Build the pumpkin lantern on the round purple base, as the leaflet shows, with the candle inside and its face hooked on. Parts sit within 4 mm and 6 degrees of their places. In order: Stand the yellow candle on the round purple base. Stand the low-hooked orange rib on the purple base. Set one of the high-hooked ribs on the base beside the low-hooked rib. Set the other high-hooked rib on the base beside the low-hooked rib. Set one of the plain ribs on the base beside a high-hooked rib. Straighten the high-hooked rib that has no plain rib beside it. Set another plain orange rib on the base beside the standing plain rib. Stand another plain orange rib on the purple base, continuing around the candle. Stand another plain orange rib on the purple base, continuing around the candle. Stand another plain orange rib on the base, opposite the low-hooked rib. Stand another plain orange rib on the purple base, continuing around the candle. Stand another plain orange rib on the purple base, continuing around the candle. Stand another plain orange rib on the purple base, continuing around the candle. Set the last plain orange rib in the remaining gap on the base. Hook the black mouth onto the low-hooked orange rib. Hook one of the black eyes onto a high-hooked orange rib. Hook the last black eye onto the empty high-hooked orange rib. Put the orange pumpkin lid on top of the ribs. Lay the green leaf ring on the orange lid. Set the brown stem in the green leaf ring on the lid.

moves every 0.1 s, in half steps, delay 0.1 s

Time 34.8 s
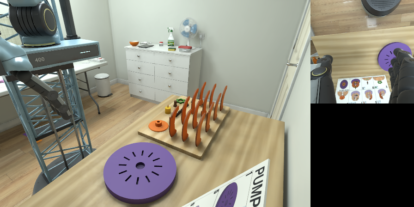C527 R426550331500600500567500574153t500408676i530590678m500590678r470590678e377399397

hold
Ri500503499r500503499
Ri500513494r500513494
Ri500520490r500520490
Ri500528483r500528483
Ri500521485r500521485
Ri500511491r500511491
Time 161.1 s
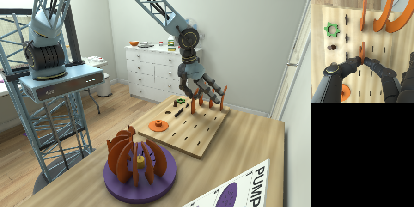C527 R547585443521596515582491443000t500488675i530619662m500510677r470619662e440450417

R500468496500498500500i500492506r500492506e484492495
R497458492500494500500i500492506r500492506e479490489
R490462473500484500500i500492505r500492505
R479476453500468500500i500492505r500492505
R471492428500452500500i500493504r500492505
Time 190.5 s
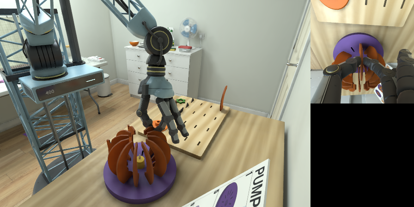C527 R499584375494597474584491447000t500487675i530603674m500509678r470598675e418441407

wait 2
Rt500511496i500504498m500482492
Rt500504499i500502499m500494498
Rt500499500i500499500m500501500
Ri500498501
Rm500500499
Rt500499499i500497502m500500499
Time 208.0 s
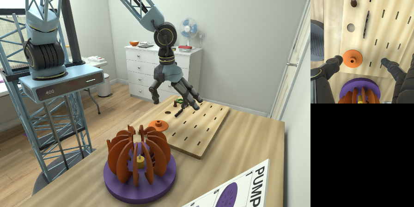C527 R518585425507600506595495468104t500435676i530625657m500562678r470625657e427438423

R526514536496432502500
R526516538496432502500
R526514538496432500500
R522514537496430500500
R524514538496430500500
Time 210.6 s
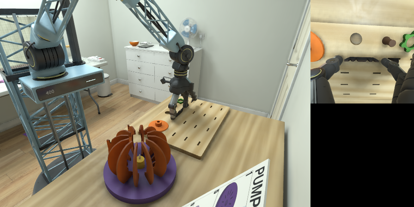C527 R531605444502600503556496583104t500435676i530625657m500562678r470625657e448459413

hold
Rt500507500m500496500
Rt500508500m500495500
Rm500495500
Rt500502500m500495500
Rm500495500
Rt500497500m500498500
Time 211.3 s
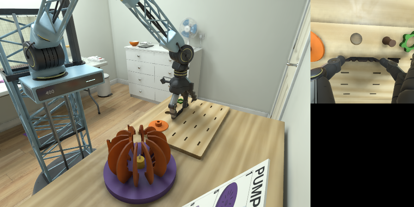C527 R531605444503600503556496583093t500441676i530625657m500557678r470625657e448459413

Rt500500501i500495504m500496500r500495504
Rt500501500i500493506r500493506
Rt500504500i500493506m500493500r500493506
Ri500492506r500493505
Rt500504500i500493505r500492506
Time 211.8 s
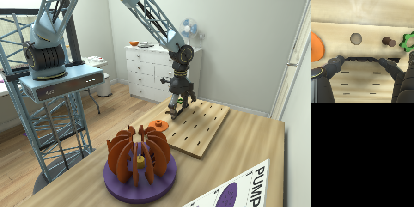C527 R531605444503600503556496583091t500440676i530618663m500555678r470618662e448459413

Rr500492505
Ri500495504r500494504
Ri500495503
R500490500
R498476498i500499500r500499501
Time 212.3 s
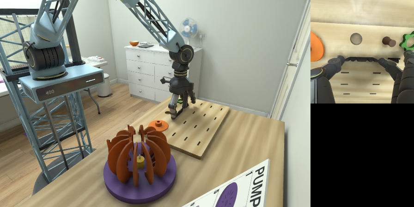C527 R531605444502600503556496583091t500441676i530609669m500555678r470609669e448459413

R494462498i500500499
R486456493
R463460484
R438466470e441462484
R414470460
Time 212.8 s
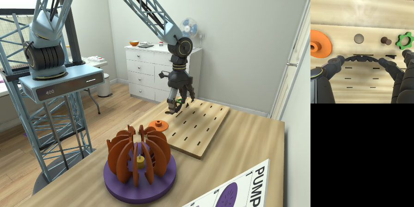C527 R526596442503600503556496583091t500441676i530608669m500555678r470608669e438451412

R405472456
R401472453
R401470451
R403470444
R408470440
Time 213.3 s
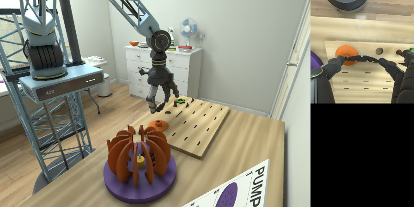C527 R502589430503600503555496583091t500441676i530608669m500555678r470608669e416438411

R414470430
R421470423
R429470415e422480491
R438472410e429486487
R446472404e437492488
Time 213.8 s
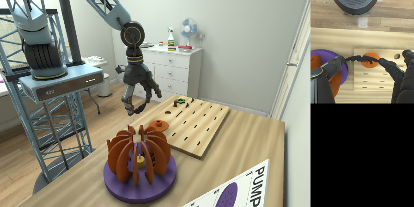C527 R481581412503600503555496583091t500441676i530608669m500555678r470608669e395431410

R452472401e443496488
R459472397e449500485
R461476397e457504481
R466492402e468510472
R468514414498500502500e480518463
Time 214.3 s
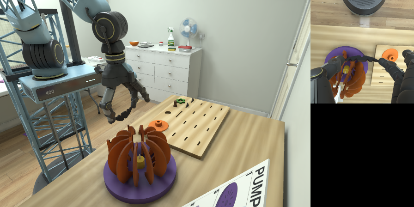C527 R470574386503600503555496583091t500441676i530608669m500555678r470608669e382431405

R478542434
R485560459
R493556482
R496538494
R500516500
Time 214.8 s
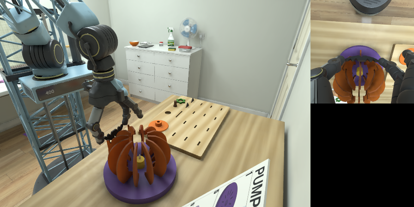C527 R465585374502600503555497583091t500441676i530608669m500555678r470608669e383437395

hold
R500500500
hold
hold
R500502500
R502506498
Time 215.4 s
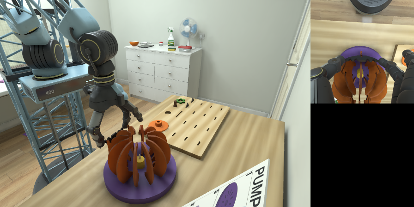C527 R465587373502600502556497583091t500441676i530608669m500555678r470608669e384438395

R504510494500500502500
R505510492500500504500
R504510494
R502508498
R500510500
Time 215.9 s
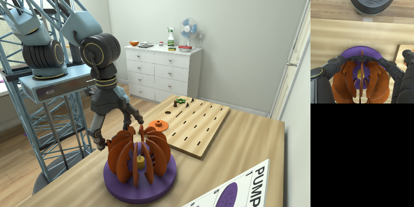C527 R466589372500600502556498583091t500441676i530608669m500555678r470608669e386439393

R500510502
R500508502
hold
hold
hold
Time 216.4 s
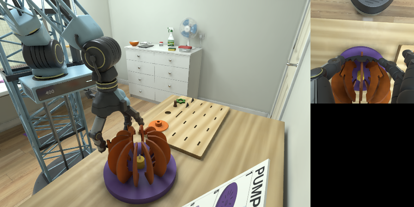C527 R466591372500600502556498583091t500441676i530608669m500555678r470608669e387440392

R500500500
R500502500
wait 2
R500500500
hold
R500502500
hold
R500502500
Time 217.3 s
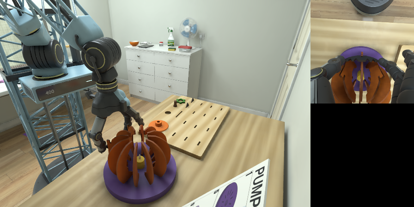C527 R466591372500600502556498583091t500441676i530608669m500555678r470608669e387440392

hold
hold
R500502500502500500500
hold
hold
R500500500
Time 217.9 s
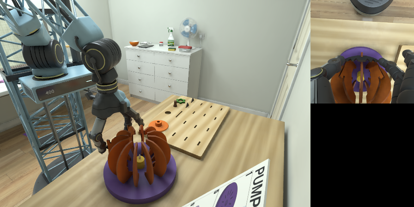C527 R466592372500600503556497583091t500441676i530608669m500555678r470608669e387441391

R500502500
R500506500
R500506500
R500504500
R500504500
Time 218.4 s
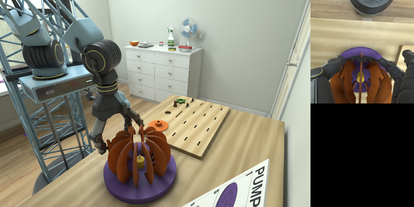C527 R466593372500600503556497583091t500441676i530608669m500555678r470608669e388441391

R500504500
hold
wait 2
Rt500502500m500497500
Rt500499500m500499500
Rm500501500
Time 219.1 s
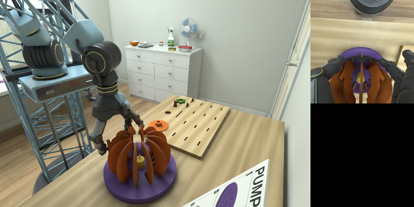C527 R466593372500600503556497583091t500440676i530608669m500555678r470608669e388442390

Rt500499500m500501500
Rt500499500m500501500
Rt500498500m500502500
Rt500495500i500501499m500505500r500501499
Ri500509495m500506500r500509494
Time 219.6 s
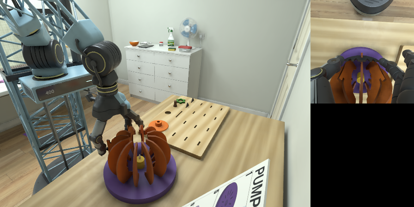C527 R466593372500600503556497583095t500438676i530608669m500557678r470608669e388442390

Rt500497500i500509494r500512491
Rt500499500i500510494r500512491
Ri500509493r500508493
Rr500505496
R498496502i500503497r500503497
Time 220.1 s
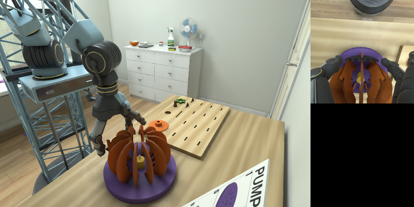C527 R466593372500600503556497583103t500436676i530622660m500562678r470622659e388442390

R498490502i500505496
R496484502r500501499
R496482502i500503497
R494472504
R490454505
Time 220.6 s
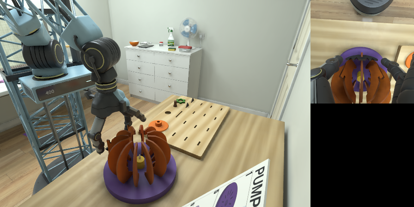C527 R466590373500600503555497583103t500435676i530625657m500562678r470624657e386439393

R490446507
R491454507
R494474504
R496490500
R498498500500500500500
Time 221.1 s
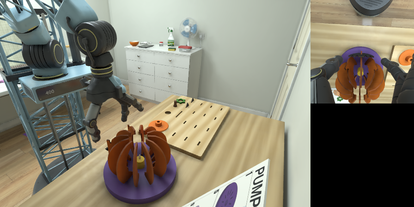C527 R463580374500600503555498583103t500435676i530625657m500562678r470624657e381434400

hold
hold
R502488500t500504500m500496500
R504474502500502500500t500507500m500493500
R513460515500506500500t500510500m500490500
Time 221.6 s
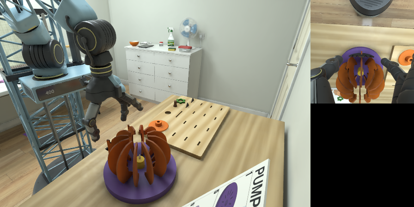C527 R464579374500600503556498583100t500437676i530625657m500560678r470624657e381433401

R524456528500514500500t500510500m500489500
R543472549500524500500m500489500
R558494566502532500500t500506500m500488500
R567514577502536500500t500506500m500488500e553504509
R571518577502538498500t500508500m500488500
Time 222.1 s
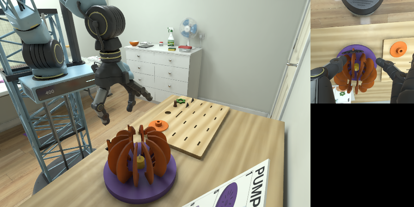C527 R473573385501600503570497571073t500448676i530625657m500544678r470624657e388431408

R571520581500540498500t500510500m500489500
R569518581500540498500t500511500m500489500
R571520581500540498500t500512500m500488500
R569518579502538496500t500512500m500488500
R571518581502538496500t500512500m500490500
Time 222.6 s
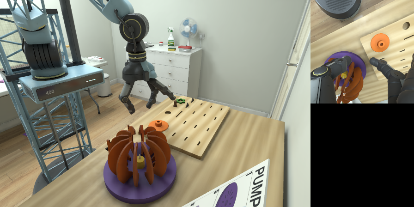C527 R491578405503600502591496542041t500462676i530625657m500526678r470624657e405432413

R571518581500538496500t500512500m500495500
R571518581500540498500t500513500m500497500
R571518581500540498500t500503499i500499501m500495499r500499502e568516532
R571518579500540498500t500501500i500501500m500499500r500501500e568518534
R569520579498538496500t500502500e568518540
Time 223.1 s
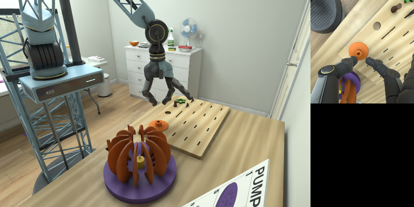C527 R509583426505600502599495509018t500476676i530624657m500517678r470625657e423436422

R571518581498538496500t500502499i500499500m500498499r500499501
R571518581500540496500t500504499i500496504m500495498r500496503
R571518581500540498500t500503500i500501499m500501500r500500499
R569520581498540498500t500501500i500503498m500499500r500501499
R571518581498538498500t500502500i500499501m500498500r500501499
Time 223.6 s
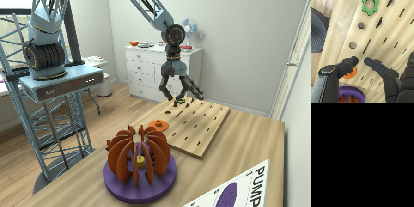C527 R528587446507600499596493474014t500479675i530623659m500516677r470619662e440442435

R569518579498538496500t500499500i500501499m500502501r500505495
R562516568498534496500t500501500r500505496
R550516557498528498500r500503497
R532518536500518498500i500503497r500503497
R515520517500508498500r500505496
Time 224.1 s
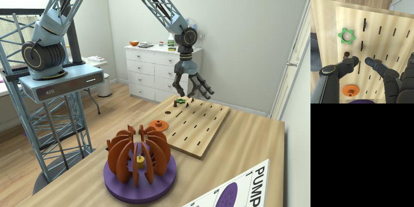C527 R543592464507600496584492447015t500479675i530623659m500517678r470619662e453449448

R504514504500502498500r500508493
hold
Rr500504497
hold
hold
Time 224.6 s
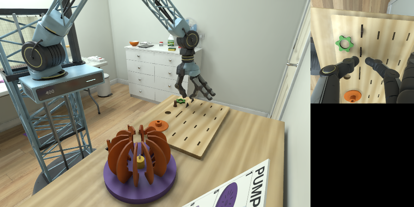C527 R544594465507600496583491445015t500480675i530622659m500518678r470625657e454450449

R500510502
R500520502500502500500
R500536502e518520495
R500542502
R500542500
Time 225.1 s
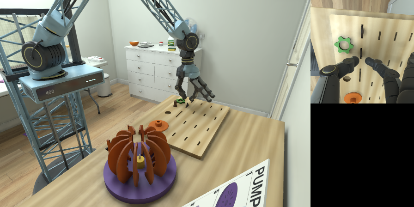C527 R544599465507600495583491445015t500480675i530622659m500518678r470625657e457453448

R500530502
R500514500
hold
hold
hold
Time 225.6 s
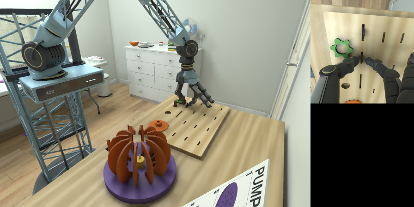C527 R544605465507600495583491445015t500480675i530622659m500518678r470625657e459455448

Ri500502498m500498500
Rt500504500m500495500
hold
Ri500503497m500495500
Rt500504500m500495500
Rt500504501m500495500
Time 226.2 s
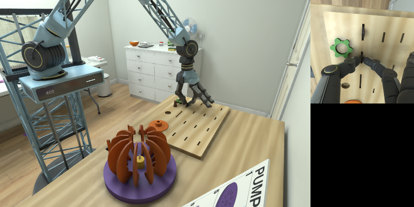C527 R544605465507600495583491445005t500484675i530621660m500512678r470625657e459455448

Rm500495500
Rt500500499m500497499r500499501
Rt500502498i500501499m500493497r500494505
Ri500498502r500493506
Rt500505498i500496503m500493497r500492506
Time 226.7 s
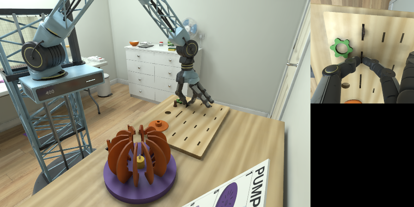C527 R544605465507600495583491445002t500484676i530619662m500509678r470620660e459455448

R498488500i500496503r500492506
R498474500t500505499r500492506
R494458496i500495503r500493505
R489452485500498500500i500495504r500492505
R473456460500494500500i500495504
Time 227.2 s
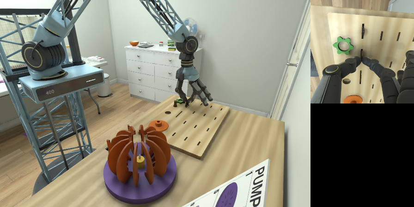C527 R543598464508600495583491445001t500485676i530613667m500509678r470609669e455451448

R452464437500490500500
R437468418502488500500i500502499
R432468409502488500500
R430468405500488502500
R430466407500486502500
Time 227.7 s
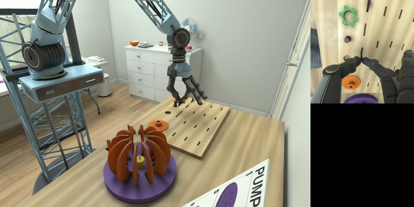C527 R528589444509600496588491453001t500485676i530611668m500509678r470606671e439441437

R430466407500486502500e429468453
R430466407500488500500e427470455
R432468405500488500500
R432468407500488502500
R430468407500486502500
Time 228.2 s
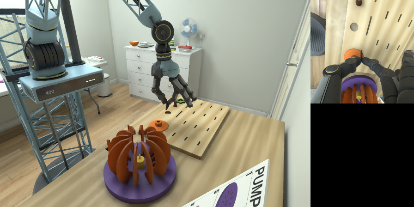C527 R511581421509600497593491464001t500485676i530611668m500509678r470606671e421433427

R430466407500488502500
R430466409500488500500
R432466407500488500500
R432468407500486502500
R430468407500486502500
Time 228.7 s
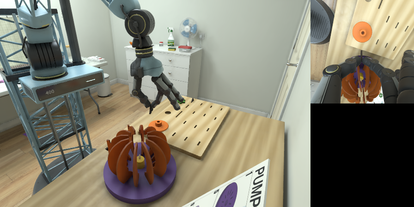C527 R493572397509600498596491475001t500485676i530611668m500509678r470606671e403427423

R430468407500486500500
R430466407500488500500
R430468407500488502500e447494487
R432470407500488502500
R434478410500488502500
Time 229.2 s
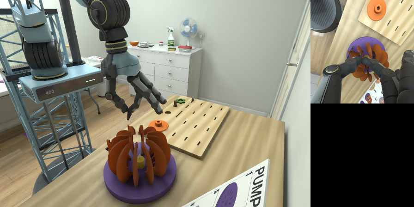C527 R475564374509600499599491487001t500485676i530611668m500509678r470606671e389425420

R437490416500488500500
R452522435500490500500
R467548456500494500500
R485552477
R495540492
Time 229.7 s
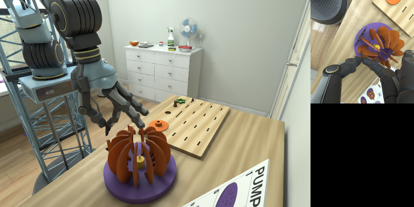C527 R464570359509600501599491494001t500485676i530611668m500509678r470606671e385428412

R498520500
hold
hold
hold
R502502502
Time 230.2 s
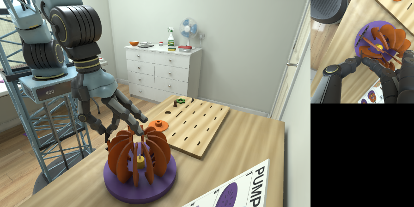C527 R464572359509600500599491494001t500485676i530611668m500509678r470606671e386429410

R504504502498500498500
R506506502498500496500
R506506502
R504508502500502496500
R502510500500502494500
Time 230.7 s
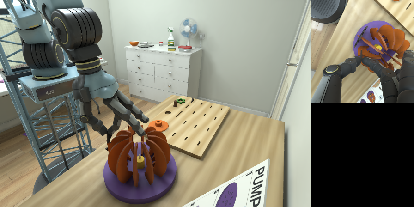C527 R465574360512599500599488494001t500485676i530611668m500509678r470606671e386429410

R498512500499500492500
R498512500
R498510502500500494500
R500508500
R498506500500500496500
